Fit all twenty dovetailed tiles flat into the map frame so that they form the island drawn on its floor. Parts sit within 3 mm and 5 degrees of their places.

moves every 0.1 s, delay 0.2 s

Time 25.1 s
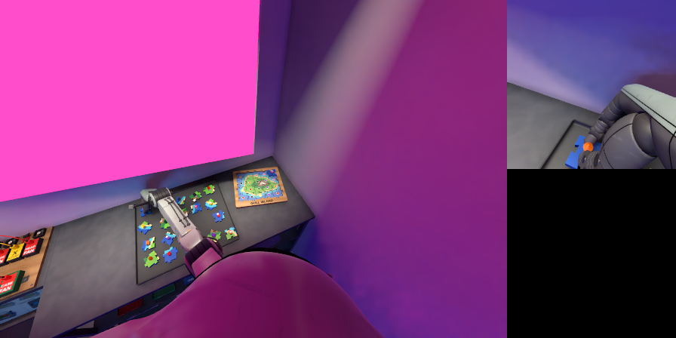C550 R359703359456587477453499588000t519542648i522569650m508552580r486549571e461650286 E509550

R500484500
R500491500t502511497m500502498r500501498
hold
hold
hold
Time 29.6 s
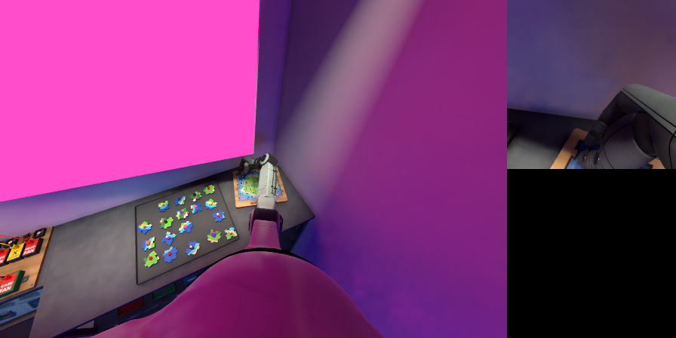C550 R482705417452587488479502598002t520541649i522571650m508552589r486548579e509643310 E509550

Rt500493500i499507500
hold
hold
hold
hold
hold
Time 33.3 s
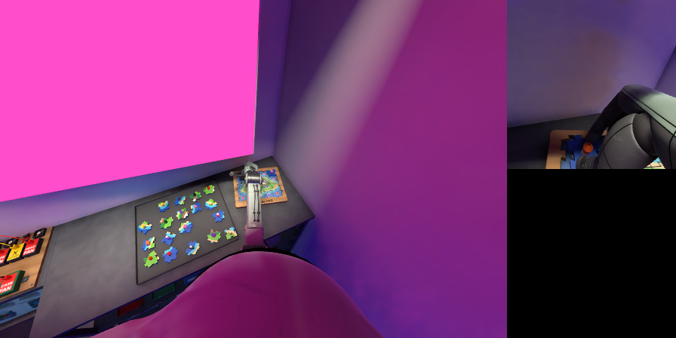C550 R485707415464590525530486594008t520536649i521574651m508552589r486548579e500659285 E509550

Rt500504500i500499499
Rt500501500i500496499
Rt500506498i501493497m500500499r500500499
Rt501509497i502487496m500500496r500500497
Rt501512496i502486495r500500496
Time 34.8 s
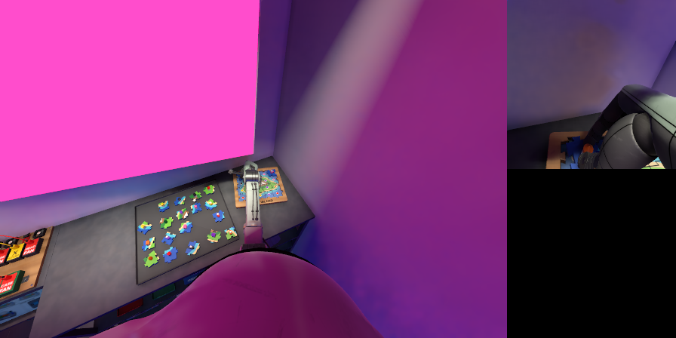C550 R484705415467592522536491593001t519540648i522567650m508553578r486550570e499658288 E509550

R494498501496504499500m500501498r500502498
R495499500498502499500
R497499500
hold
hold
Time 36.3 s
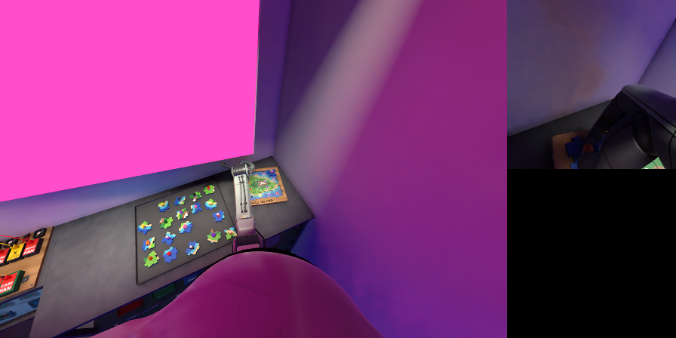C550 R482707417473595518551498586002t519540648i522567650m508554575r486552567e495655293 E509550

hold
R500501500t501506498i500494498
R500503500t501500500i500499500
R500503500t500499500i500501500
R500502500
Rt500499500i500501500
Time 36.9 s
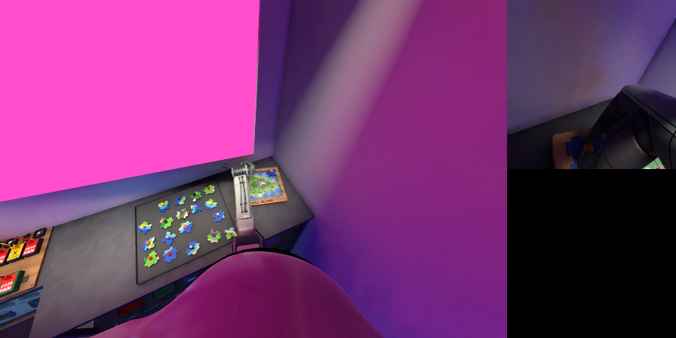C550 R482708417473595518551498586003t519538648i522568651m508554575r486552567e495655293 E509550

R500501500i500501500
Rt500495500i500505500m500500501r500500501
R500499500t500490500i499512499m500500502r500498505
R500494500t500488500i498510499m500499509r500499506
R500489500t500493500m500499506r500499506
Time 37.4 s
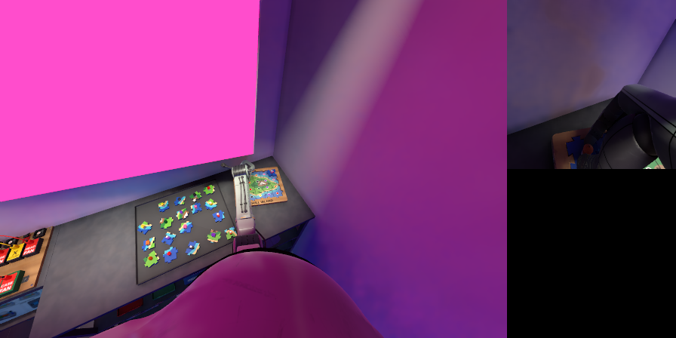C550 R482708417473595518551499586011t519534648i522574650m508554576r486551569e495655293 E509550

R499487497t500500501i499502500m500499509r500499506
R497487492499500500500t500504500m500500506r500499505
R491491476499499498500t500505500m500500506r500498505
R486494459499497497500
R481496444498496497500
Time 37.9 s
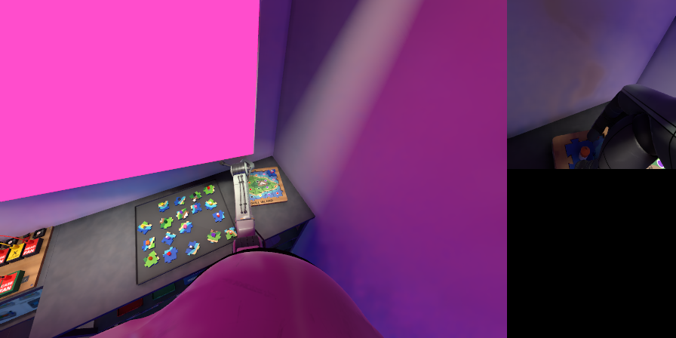C550 R480702411474595517550499586017t519531649i520581650m508552588r486549578e494657288 E509550

R477494436498496496500
R474494432498496495500
R471494430497495495500
R469496432497494495500
R467499437497494495500
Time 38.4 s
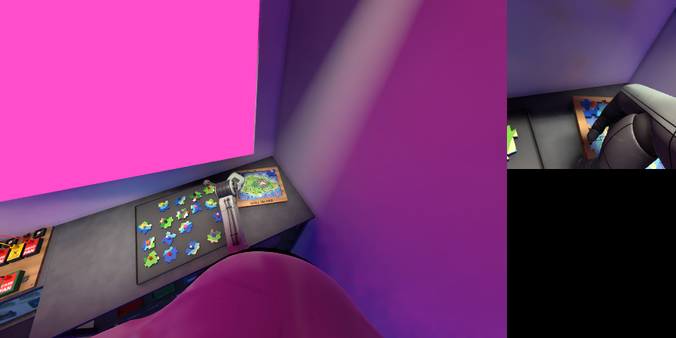C550 R468699381480597514545497589015t519532649i520581650m508552589r486548580e494665267 E509550

R466502441497495495500
R466504443497495495500
R467505445497495495500
R467504448497495495500
R468504450497495495500
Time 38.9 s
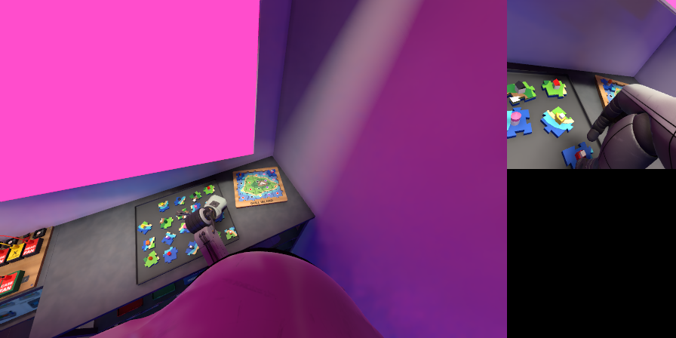C550 R449699344490599508535496594015t519532649i520581650m508552589r486548580e500668245 E509550

R469504450497495495500
R471504452498495495500
R474503459498495496500
R479502467498496497500
R487501480498498498500
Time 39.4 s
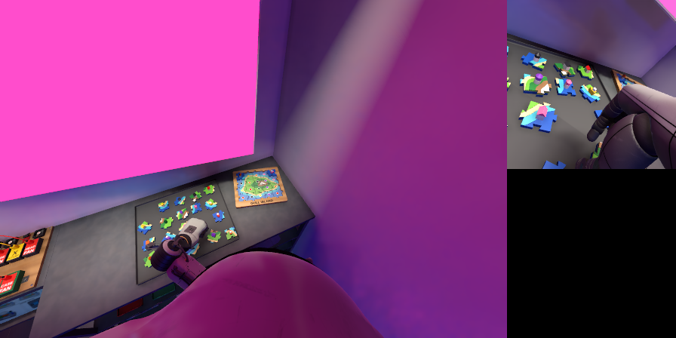C550 R433701318499600506526495596015t519532649i520581650m508552589r486548580e502668243 E509550

R494501491
hold
R500500499
hold
hold
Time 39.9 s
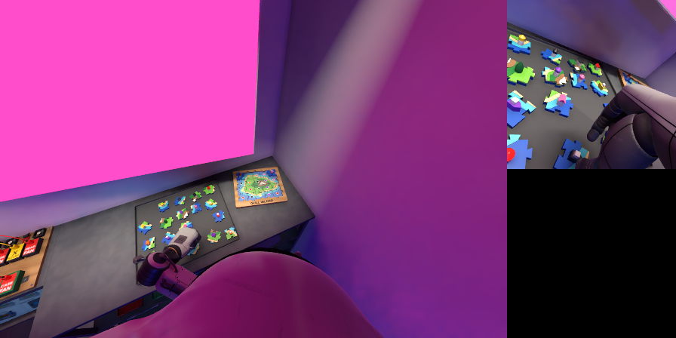C550 R429701312501600504524496597015t519532649i520581650m508552589r486548580e501668244 E509550

R499509501t500502500i500499500
R499517501t500504500i500496500
R500518500t500504500
R500514500t500504500i501496500
R500508500t500504500i501496500
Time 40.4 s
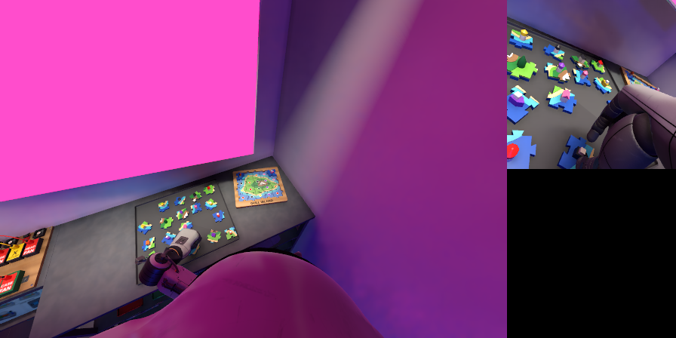C550 R429706312501600504524496597011t520535649i520579650m508552589r486548580e501668244 E509550

Rt500504500
Rt500504500i500496500
Rt500504500i500496500
Rt500504500i500496500
Rt499504500i500496500
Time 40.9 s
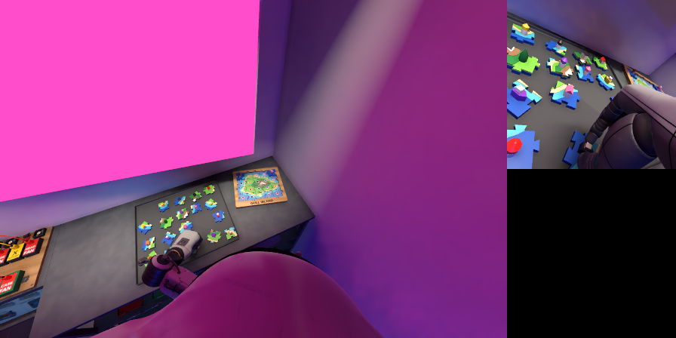C550 R429709312501600504524496597003t520540649i521573650m508552589r486548580e502668243 E509550

Rt500502499i500498499
Rt500506498i501494498m500500498r500501498
Rt501510497i502490497m500499496r500500496
Rt501511497
R500499500i501490497m500500496r500500497
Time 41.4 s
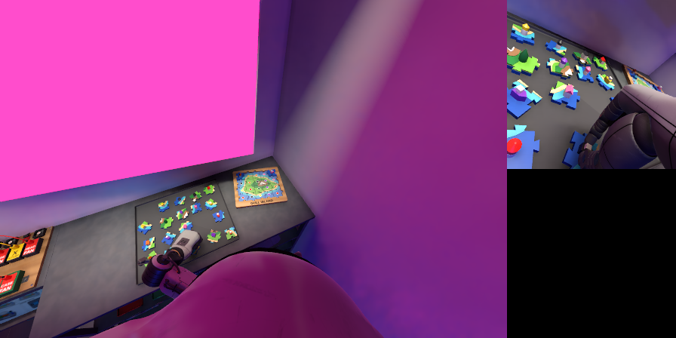C550 R429709312501600504524496597000t520543648i521571650m508553588r486549578e502668243 E509550

R500497500t501511497i501489497m500500496r500500497
R500492500m500500496r500500497
R500486500m500500496r500501497
R500479500m500500496r500501497
R500475500
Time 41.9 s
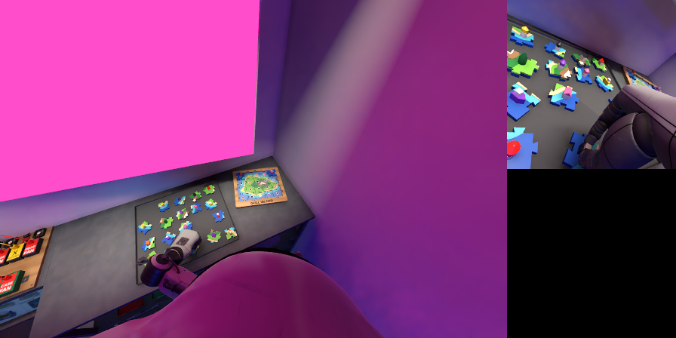C550 R429706312501600504524496597000t519543649i521570650m508552582r486548573e502668243 E509550

R500478500m500500497r500501497
R500484500
R500492500m500501498r500501498
hold
Rt502511496m500502499r500501499
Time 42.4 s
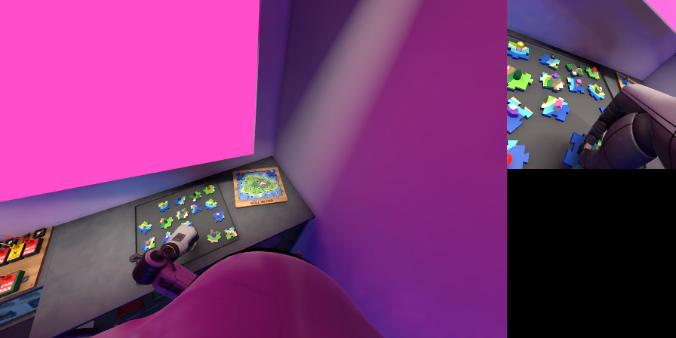C550 R429696312501600504524496597000t519543649i521570650m509552577r486550569e499668245 E509550

hold
R500499501
R501498503
R505498508500499500500
R513499520500498500500
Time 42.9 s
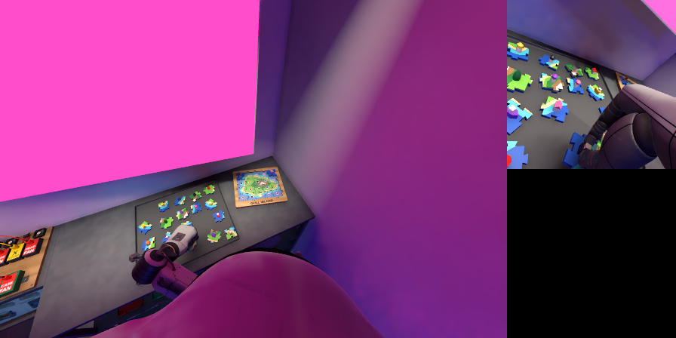C550 R429695313501600504524496597000t520543648i521570650m509554576r486551568e499668245 E509550

R521499532501497500500
R527499541501496500500
R529499546501495500500
R530500547501495500500
R531500548502496500500
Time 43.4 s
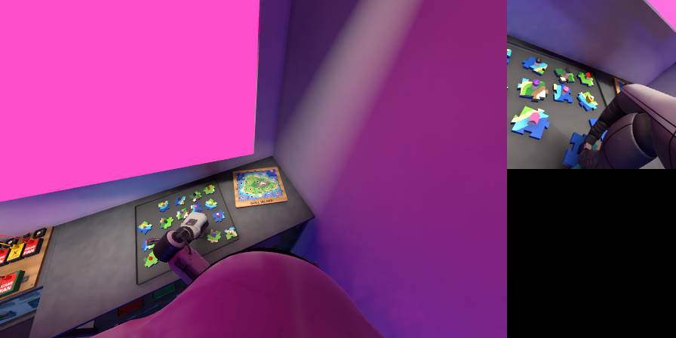C550 R439695328501600504519496598000t520543648i521570650m509554576r486551568e500668244 E509550

R531499549502496500500
R532499550502495500500
R534500552502495500500
R535500555502495500500
R536500557502495500500
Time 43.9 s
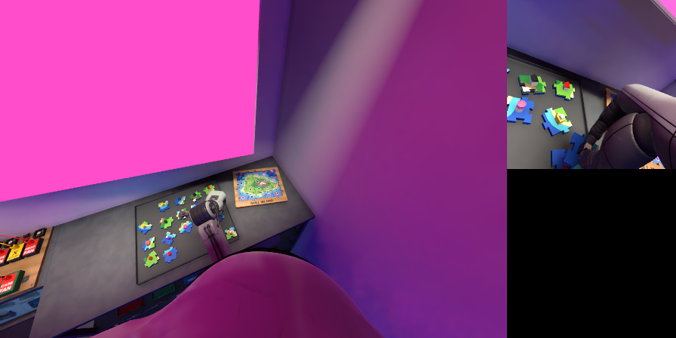C550 R457695355500600505509495599000t520543648i521570650m509554576r486551568e497668249 E509550

R537500558502495499500
R537499557502494499500
R532499551502495500500
R526501543502496500500
R517510532
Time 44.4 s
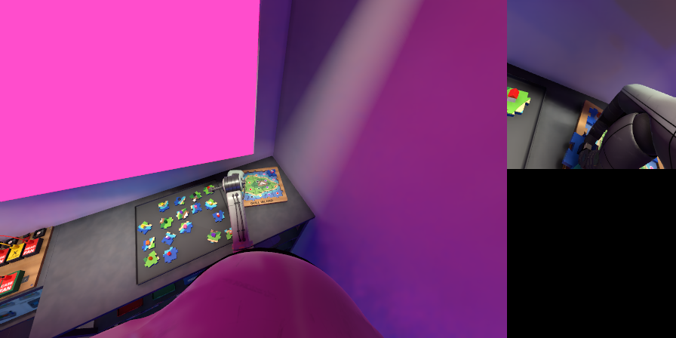C550 R478695388499600506498494600000t520543648i521570650m509554576r486551568e496663273 E509550

R508519523501499500500
R501520517
R498516515
R497509511
R498502508501500500500
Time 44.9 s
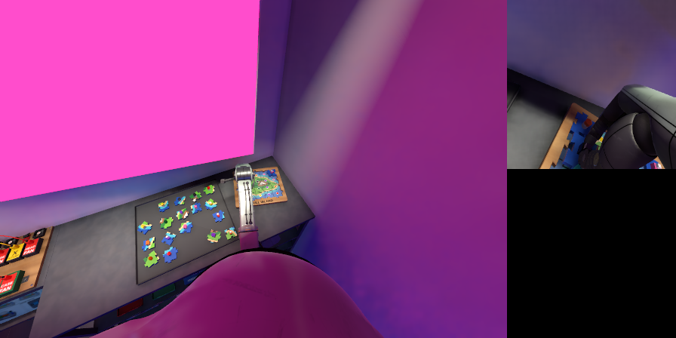C550 R483703402499600507495493600000t520543648i521570650m509554576r486551568e497660283 E509550

hold
hold
hold
hold
R500501500502499501500
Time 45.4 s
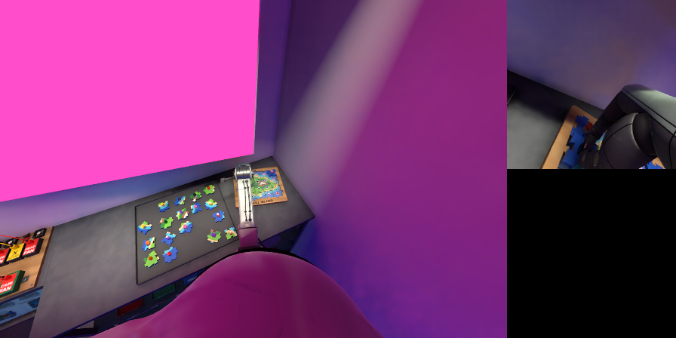C550 R483704404499600507495493600000t520543648i521570650m509554576r486551568e497659285 E509550

R500501499503498501500
R500502499
R500502500
R500504500
R500505500
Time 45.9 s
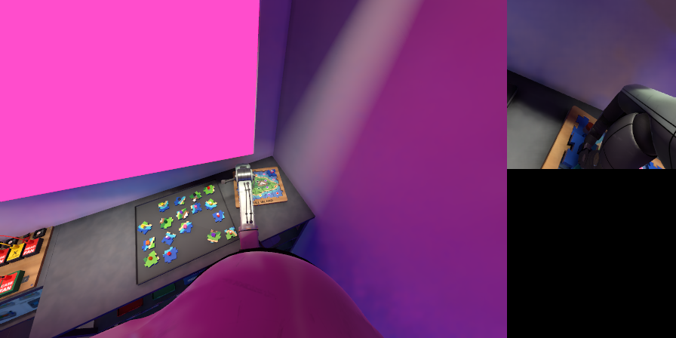C550 R482705404498599510494490599000t520543648i521570650m509554576r486551568e497660283 E509550

R500504500
R500502500
hold
hold
R500502500t501508498i501492497
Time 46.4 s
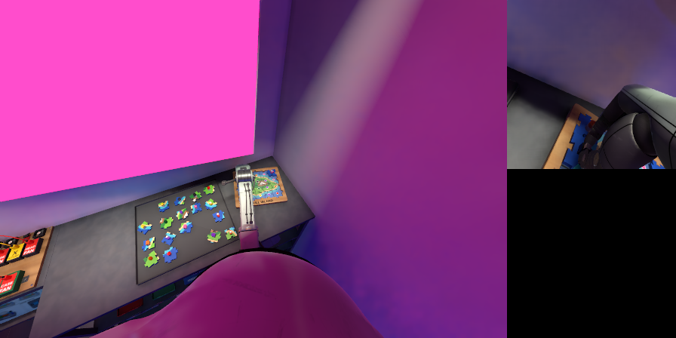C550 R482706404498599510494490599000t520543648i521570650m509554576r486551568e497660283 E509550

R500504500t500503499i500497499
R500503500t500499500i500501500
hold
R500501500t500499500i500501500
Rt500499500i500501500
Rt500496500i499503500
R500499500t500492500i499507499m500499503r500499503
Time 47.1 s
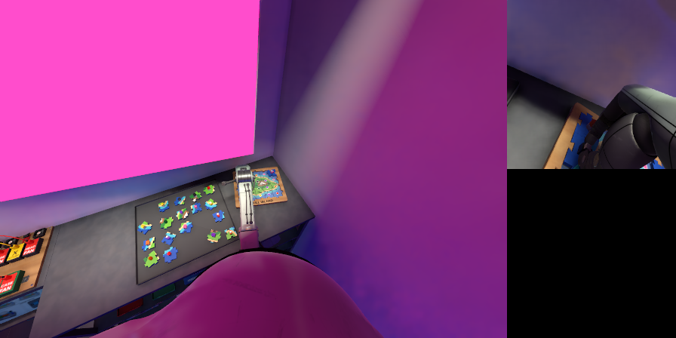C550 R482707404498599510494490599002t520542648i521572650m509554576r486551568e497660283 E509550

R500495500t500486500i499509499m500499504r500498507
R500490499i499507500m499498509r500497508
R498487497t500496500m499499505r500498507
R496486492r500499505
R489487478m500500503
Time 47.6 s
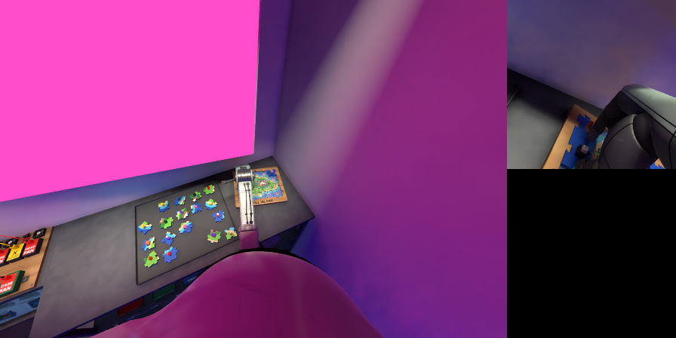C550 R482704403498599510494490599019t519529648i520581650m508552583r486549575e497660283 E509550

R481490463499501500500
R472492451499503500500r500500501
R464494443499503500500m500500503
R460497442498503500500
R459500445498503500500m500500503
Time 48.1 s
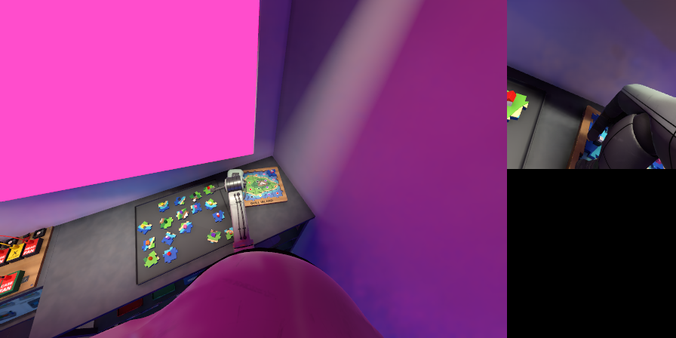C550 R470698382498600510497490599017t520530648i520582650m508552587r486548579e496665265 E509550

R458502449498503500500m500501502
R458502450498503500500
R459502451498503500500
R459503452498503500500
R459503453498503500500
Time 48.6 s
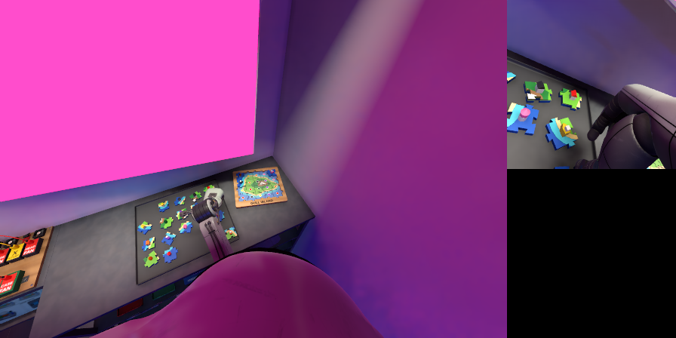C550 R449698356499600508503492600018t520530648i520582650m508552590r486548580e496667252 E509550

R460504453498503500500
R460504453498503500500
R459504452498503500500
R459504452498503500500
R459504452498503500500
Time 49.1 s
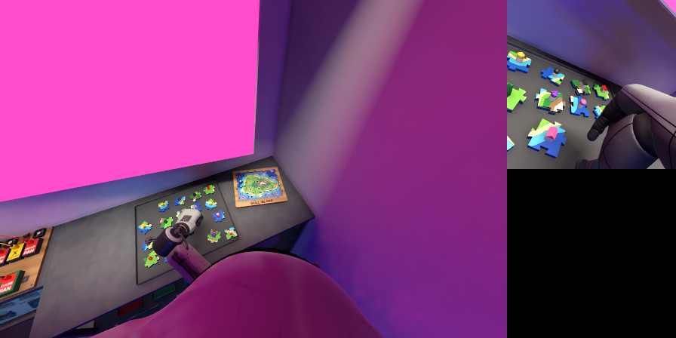C550 R424700327500600507510493599018t520530648i520582650m508552590r486548580e495667248 E509550

R463503457498503500500
R469502465498502500500
R479501476498501501500
R489500487
R496500495
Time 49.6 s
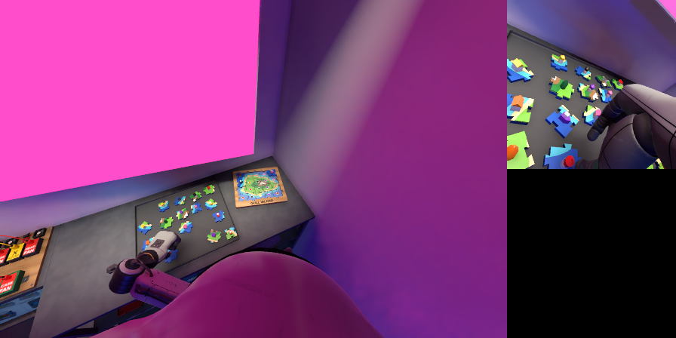C550 R406701307500600505515495599018t520530648i520582650m508552590r486548580e486667249 E509550

R499500499499500500500
hold
hold
R499509500t500499501i500498500
R499517500t500503501i501495500
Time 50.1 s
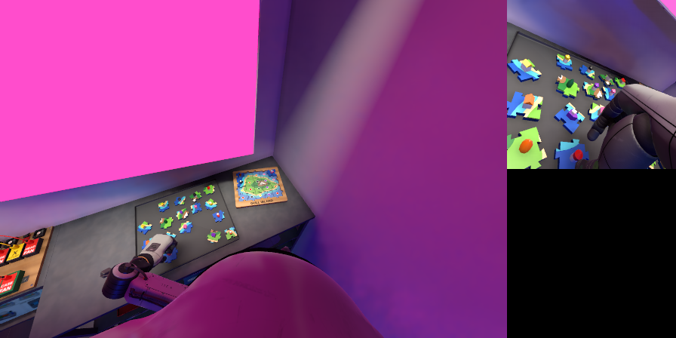C550 R405701305500600504515496599018t520530648i520582650m508552590r486548580e485666249 E509550

R500518500t500504500i501494500
R500514500t500506500i501494500
R500508500t500506500i501494500
Ri501494500
R500500500t500505500i500494500
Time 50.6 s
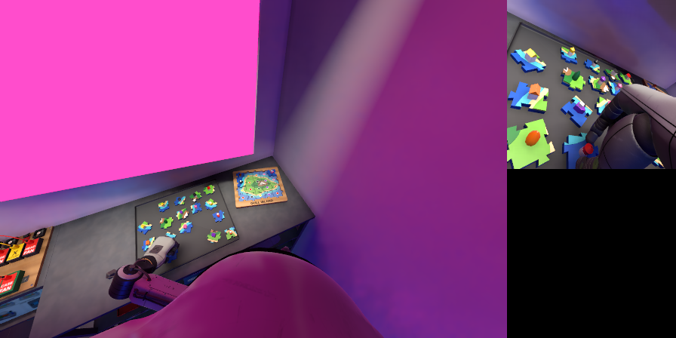C550 R405709305500600504515496599009t520536649i521574650m508553590r486548580e486667248 E509550

Rt500505500i500494500
Rt499505500i500494500
Rt500503499i501497499
Rt500507497i501493497m500500497r500501498
Rt501511496i502489495m500499496r500500496
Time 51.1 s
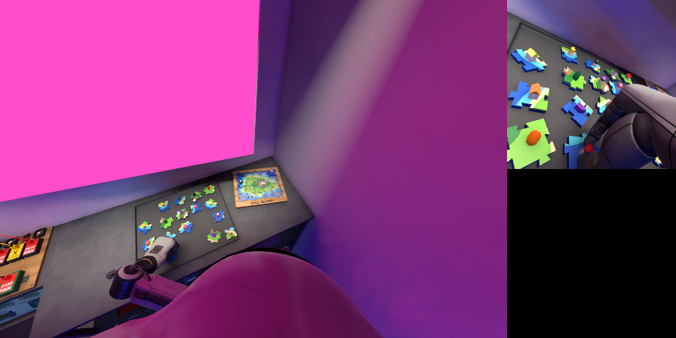C550 R405709305500600504515496599002t519540650i521569651m508553590r486548580e486667248 E509550

Rt502512496
Ri502489497m500500496r500500496
R500499500i502489497m500500496r500500497
R500497500t501511497m500500496r500500497
R500491500m500500496r500501497
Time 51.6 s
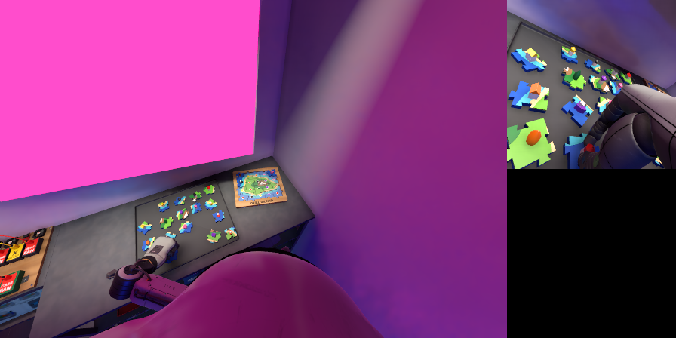C550 R405709305500600504515496599000t520541648i522568650m508552585r486548575e486667248 E509550

R500485500
R500479500m500500496r500501497
R501476500
R500478500t502511497m500501497r500501497
R500484500
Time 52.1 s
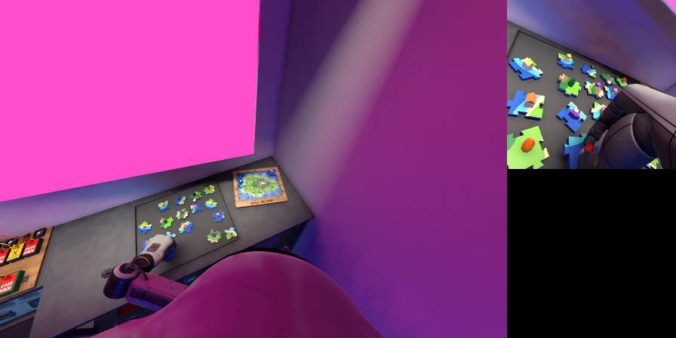C550 R405700305500600504515496599000t519541648i522568650m508552578r486550570e485666249 E509550

R500491500
Rm500501499r500502499
hold
hold
R503499502
R507499505
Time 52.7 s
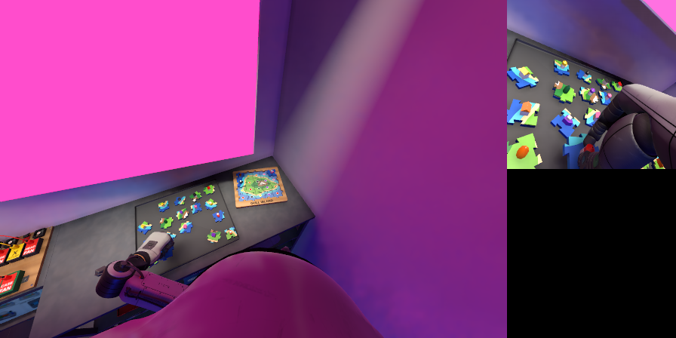C550 R405695305500600504515496599001t520541648i522568650m508554576r486552567e483666249 E509550

R519499512500501500500
R531499520500502500500
R543500527500503500500
R551500532501503500500
R555500535501503500500
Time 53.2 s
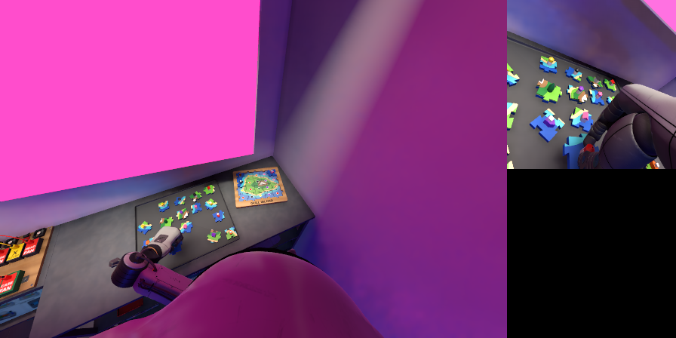C550 R415695312500600504517496599001t520541648i522568650m508554576r486552567e489667249 E509550

R555500535501503500500
R553500534501503499500
R551500533501503499500
R550500531502503499500
R549500531
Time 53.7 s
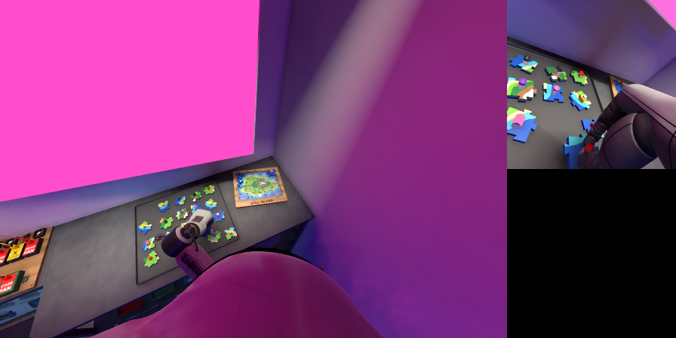C550 R445695331500600504522497598001t520541648i522568650m508554576r486552567e501668243 E509550

R548500531501502499500
R548500531501503500500
R548500532502503500500
R549500532502503499500
R550500532501503499500
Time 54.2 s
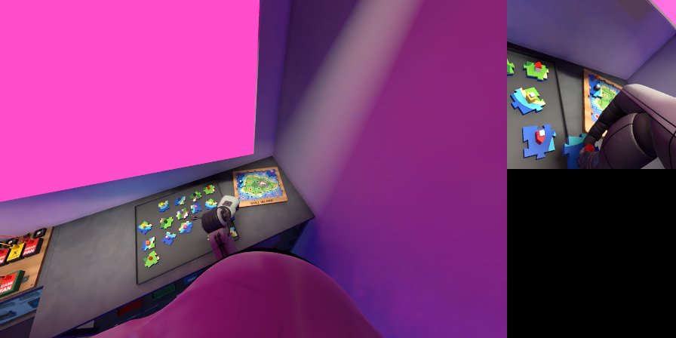C550 R475695349500600505527495596001t520541648i522568650m508554576r486552567e502668241 E509550

R552499534501503499500
R554500536501503499500
R556500537501503499500
R556500536501504499500
R555499536501504499500
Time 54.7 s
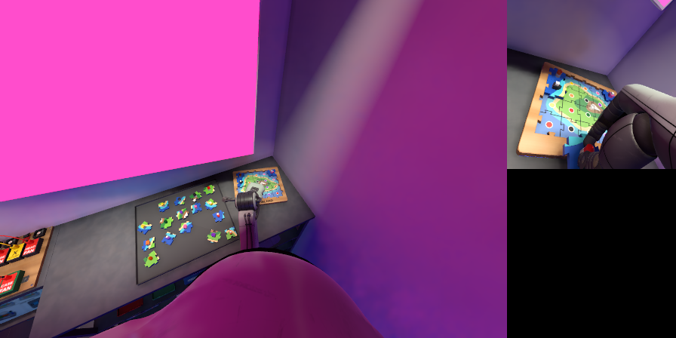C550 R505695367500600505532495595001t520541648i522568650m508554576r486552567e501667253 E509550

R553499535501503499500t503511497i501489496
R547500531502502499500
R538502525501502499500
R524511516501502499500
R511520508
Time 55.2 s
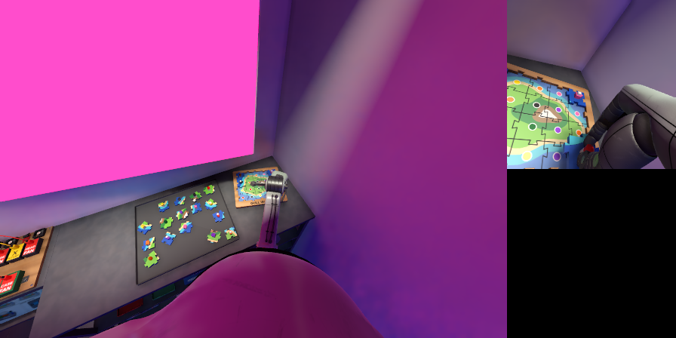C550 R532696384501600506536494593001t521541648i522568650m508554576r486552567e506664270 E509550

R503521503
R500515501
R499508500
hold
hold
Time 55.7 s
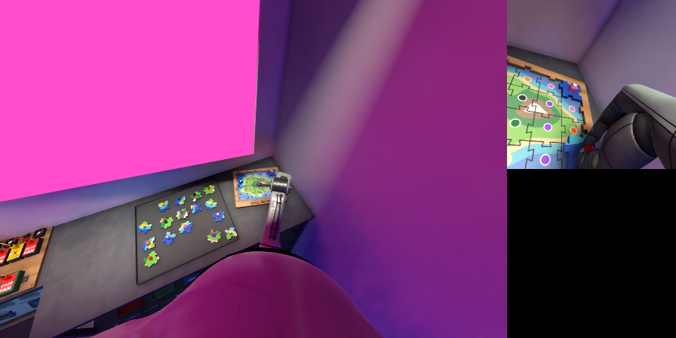C550 R535704386502600507537493593001t521541648i522568650m508554576r486552567e507664271 E509550

R500500500
R500500500500499500500
R500500500499495500500
R500500500499492500500
R501502500499494500500
R500503500
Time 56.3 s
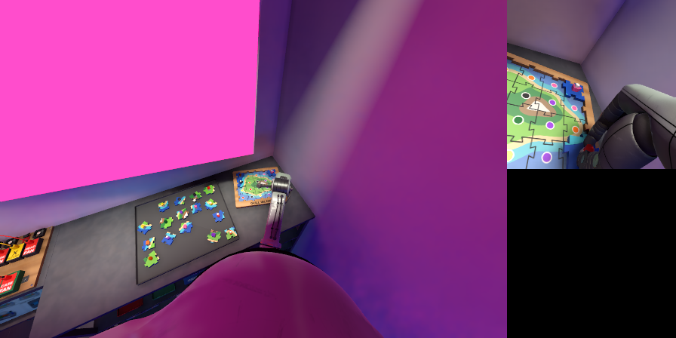C550 R535704386501600506531494595001t521541648i522568650m508554576r486552567e508664271 E509550

R500504500t500511497i502489496
R500504500
R500503500
R500502500
R500502500
